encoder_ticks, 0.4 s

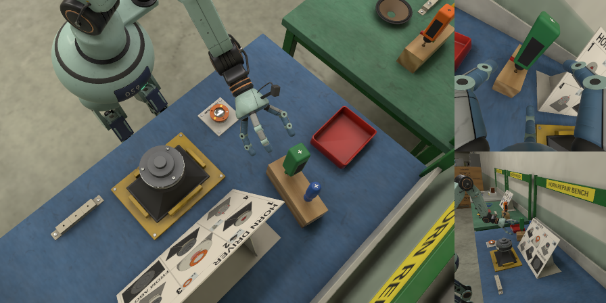R joints -22 26 125 -135 53 -113, 568 89 1003, 89 -24 -39, -23 -97 6, 118, tips 0 -67 146, 58 33 147, -58 34 147. Torso joints 273. Base. Camera 769 -290 1909, -27 29 -92, 71 70 1
1798,2346,3474,518,2652,768,118,0,-67,146,58,33,147,-58,34,147,273,0,0,2048

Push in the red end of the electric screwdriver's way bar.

1818,2345,3439,536,2576,732,119,0,-67,146,58,34,147,-58,34,147,273,0,0,2048
